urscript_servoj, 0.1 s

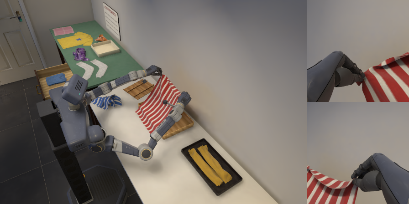R joints 28 74 -38 57 92 -36 -15, 757 -148 1148, 52 69 -50, 67 3 74, 0, tips 14 41 125, 23 49 125, 4 48 126, -13 47 122, -28 49 110. L joints 27 79 -53 74 16 -47 41, 759 161 1147, 77 -4 -64, -64 3 -77, 0, tips 14 -43 125, 23 -47 124, 3 -55 127, -13 -47 122, -27 -48 109. Torso joints 485. Base. Camera -48 -1096 2159, 38 65 -66, 86 -51 0
servoj([0.4893, 1.2903, -0.6704, 0.9913, 1.6063, -0.6279, -0.2695]) # right
rq_move(255) # right
set_thumb([0.014, 0.041, 0.125]) # right
set_index([0.023, 0.049, 0.125]) # right
set_middle([0.004, 0.048, 0.126]) # right
set_ring([-0.013, 0.047, 0.122]) # right
set_little([-0.028, 0.049, 0.110]) # right
servoj([0.4677, 1.3717, -0.9260, 1.2982, 0.2782, -0.8140, 0.7202]) # left
rq_move(255) # left
set_thumb([0.014, -0.043, 0.125]) # left
set_index([0.023, -0.047, 0.124]) # left
set_middle([0.003, -0.055, 0.127]) # left
set_ring([-0.013, -0.047, 0.122]) # left
set_little([-0.027, -0.048, 0.109]) # left
set_torso([0.485])
set_base([0.000, 0.000, 0.0000])

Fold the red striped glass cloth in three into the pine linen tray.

servoj([0.5085, 1.3072, -0.6713, 1.0245, 1.5978, -0.6516, -0.2204]) # right
set_thumb([0.016, 0.060, 0.117]) # right
set_index([0.020, 0.040, 0.121]) # right
set_middle([0.004, 0.042, 0.123]) # right
servoj([0.4832, 1.4001, -0.9192, 1.3357, 0.3105, -0.8601, 0.7143]) # left
set_thumb([0.017, -0.065, 0.118]) # left
set_index([0.020, -0.037, 0.121]) # left
set_middle([0.004, -0.045, 0.122]) # left
